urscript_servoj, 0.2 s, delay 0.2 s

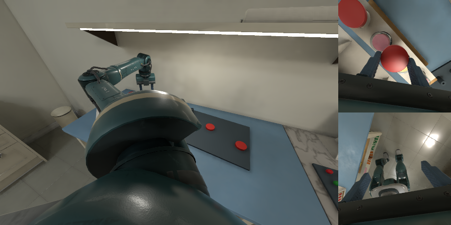R joints 128 41 -92 116 -54 98 -103, 327 -131 403, 0 0 -100, 0 -100 0, 110. L joints 92 123 -89 74 -100 86 -141, 78 777 208, -2 18 -98, 100 -4 -3, 57. Torso joints 480. Base. Head 75 39. Camera 51 83 570, 20 76 -62, 97 -25 0
servoj([2.2407, 0.7094, -1.6067, 2.0189, -0.9356, 1.7034, -1.7960]) # right
rq_move(0) # right
servoj([1.6121, 2.1390, -1.5499, 1.2870, -1.7416, 1.4953, -2.4616]) # left
rq_move(123) # left
set_torso([0.480])
set_base([0.000, 0.000, 0.0000])
set_head([1.3164, 0.6740])

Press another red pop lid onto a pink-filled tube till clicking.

servoj([2.2402, 0.7093, -1.6071, 2.0200, -0.9365, 1.7025, -1.7958]) # right
servoj([1.6249, 2.1325, -1.5332, 1.1430, -1.7610, 1.4957, -2.5361]) # left
rq_move(143) # left
set_base([0.000, 0.000, 0.0003])
set_head([1.3136, 0.6737])
